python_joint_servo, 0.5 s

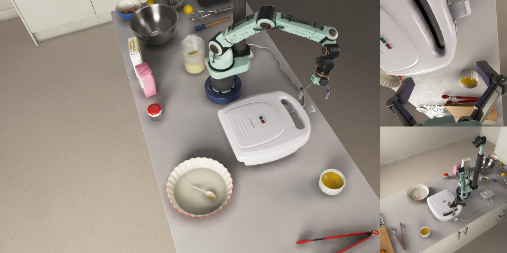R joints -33 40 28 80 67 52 5, 348 240 214, 17 -28 -95, 15 96 -25, 92. Camera 1160 -349 1345, -60 8 -79, 28 95 -11
arm.servo_j([-0.576, 0.698, 0.486, 1.396, 1.162, 0.905, 0.095])
arm.gripper.move(0.092)

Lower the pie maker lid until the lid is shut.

finish()
